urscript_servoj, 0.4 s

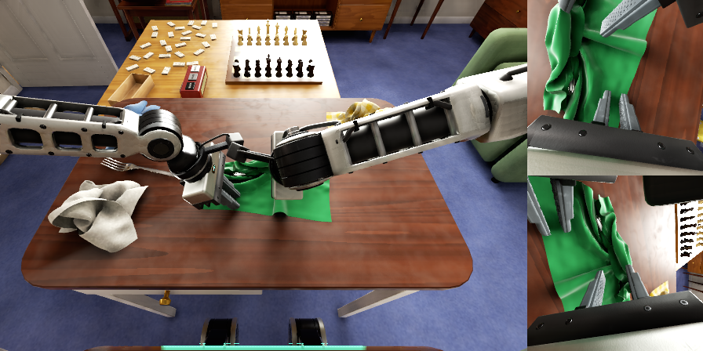R joints 83 23 -109 120 37 -78 17, 418 -30 858, 57 9 -82, 82 1 57, 36. L joints 82 42 -110 113 83 -45 -20, 369 64 816, 0 -43 -90, -100 0 0, 16. Torso joints 398. Base. Head 0 54. Camera 112 0 1260, 58 0 -81, 0 -100 0
servoj([1.4508, 0.4096, -1.9036, 2.0898, 0.6479, -1.3590, 0.2901]) # right
rq_move(171) # right
servoj([1.4303, 0.7306, -1.9208, 1.9664, 1.4499, -0.7855, -0.3542]) # left
rq_move(218) # left
set_torso([0.398])
set_base([0.000, 0.000, 0.0000])
set_head([0.0002, 0.9497])

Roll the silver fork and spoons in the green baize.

servoj([1.4501, 0.4169, -1.9154, 2.0846, 0.6215, -1.3720, 0.2955]) # right
rq_move(176) # right
servoj([1.4261, 0.7277, -1.9235, 1.9621, 1.4467, -0.7839, -0.3530]) # left
set_base([0.000, 0.000, 0.0001])
set_head([0.0022, 0.9517])
